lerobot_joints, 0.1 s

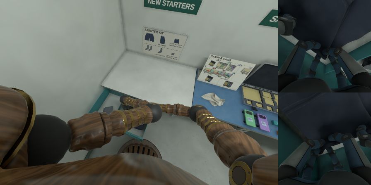R joints 19 44 -116 76 34 -59 76, 512 45 676, 16 3 -99, 97 16 16, 7, tips 0 -10 178, 33 -2 179, 0 16 179, -31 -1 178. L joints -54 55 133 84 -37 -49 -81, 546 209 674, 16 -4 -99, -96 24 -17, 8, tips 0 3 174, 33 1 179, 2 -25 184, -33 0 179. Torso joints 535. Base. Head 10 58. Camera 105 11 1765, 52 9 -85, 18 -98 0
{"right_j1.pos": 19.2, "right_j2.pos": 43.8, "right_j3.pos": -116.1, "right_j4.pos": 75.7, "right_j5.pos": 34.3, "right_j6.pos": -58.7, "right_j7.pos": 75.7, "right_grip.pos": 4, "right_thumb_x.pos": 0.0, "right_thumb_y.pos": -10.0, "right_thumb_z.pos": 178.3, "right_index_x.pos": 32.8, "right_index_y.pos": -2.2, "right_index_z.pos": 178.8, "right_middle_x.pos": 0.5, "right_middle_y.pos": 16.4, "right_middle_z.pos": 178.6, "right_ring_x.pos": -31.5, "right_ring_y.pos": -1.2, "right_ring_z.pos": 178.2, "left_j1.pos": -53.9, "left_j2.pos": 55.0, "left_j3.pos": 133.3, "left_j4.pos": 83.6, "left_j5.pos": -37.3, "left_j6.pos": -49.2, "left_j7.pos": -80.6, "left_grip.pos": 4, "left_thumb_x.pos": 0.0, "left_thumb_y.pos": 2.9, "left_thumb_z.pos": 173.8, "left_index_x.pos": 33.2, "left_index_y.pos": 0.7, "left_index_z.pos": 178.9, "left_middle_x.pos": 2.4, "left_middle_y.pos": -24.6, "left_middle_z.pos": 184.1, "left_ring_x.pos": -32.6, "left_ring_y.pos": 0.0, "left_ring_z.pos": 179.2, "t1.pos": 535.1, "forward.pos": 0.0, "left.pos": 0.0, "turn_left.pos": 0.0, "pan.pos": 10.1, "tilt.pos": 58.1}

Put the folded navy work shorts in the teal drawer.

{"right_j1.pos": 18.9, "right_j2.pos": 43.5, "right_j3.pos": -116.0, "right_j4.pos": 74.7, "right_j5.pos": 33.9, "right_j6.pos": -57.8, "right_j7.pos": 75.6, "right_grip.pos": 0, "right_thumb_x.pos": 0.0, "right_thumb_y.pos": -5.7, "right_thumb_z.pos": 176.0, "right_index_x.pos": 32.5, "right_index_y.pos": -0.3, "right_index_z.pos": 178.7, "right_middle_x.pos": -0.1, "right_middle_y.pos": 1.9, "right_middle_z.pos": 170.2, "right_ring_x.pos": -32.2, "right_ring_y.pos": 0.1, "right_ring_z.pos": 178.6, "left_j1.pos": -54.3, "left_j2.pos": 54.0, "left_j3.pos": 132.6, "left_j4.pos": 82.4, "left_j5.pos": -36.7, "left_j6.pos": -48.8, "left_j7.pos": -79.5, "left_grip.pos": 0, "left_thumb_x.pos": 0.0, "left_thumb_y.pos": 1.7, "left_thumb_z.pos": 173.0, "left_index_x.pos": 32.9, "left_index_y.pos": 0.0, "left_index_z.pos": 179.2, "left_middle_x.pos": 2.1, "left_middle_y.pos": -20.5, "left_middle_z.pos": 182.6, "left_ring_x.pos": -32.9, "left_ring_y.pos": 0.0, "left_ring_z.pos": 179.7, "t1.pos": 537.0, "forward.pos": 0.0, "left.pos": 0.1, "turn_left.pos": 0.0, "pan.pos": 9.9, "tilt.pos": 58.1}
